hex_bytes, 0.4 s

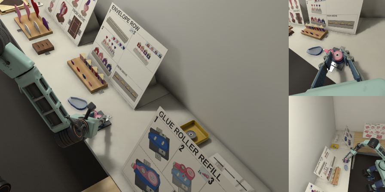R -134 1004 863, 21 59 78, 96 1 -27, 39. Camera 1055, 4 71 70, 100 -5 0

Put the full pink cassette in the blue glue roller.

795806848800800800C8D
